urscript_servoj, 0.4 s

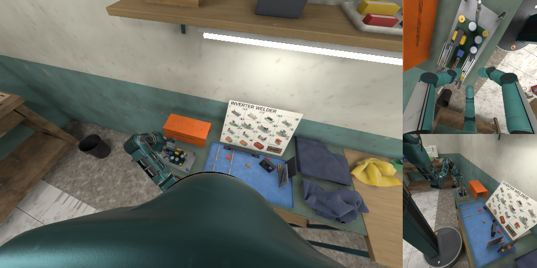R joints -56 16 106 -40 -99 -126, 371 291 163, 7 1 -100, -97 23 -6, 38, tips 0 -27 153, 23 13 153, -24 14 153. Torso joints 782. Base. Camera 98 14 843, 53 10 -84, 19 -98 0
servoj([-0.9758, 0.2829, 1.8522, -0.7042, -1.7366, -2.1947])
rq_move(189)
set_thumb([0.000, -0.027, 0.153])
set_index([0.023, 0.013, 0.153])
set_middle([-0.024, 0.014, 0.153])
set_torso([0.782])
set_base([0.000, 0.000, 0.0000])

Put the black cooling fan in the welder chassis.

servoj([-0.8357, 0.2013, 2.0403, -0.7743, -1.8814, -2.1883])
rq_move(191)
set_thumb([0.000, -0.027, 0.152])
set_index([0.023, 0.014, 0.153])
set_middle([-0.024, 0.013, 0.153])
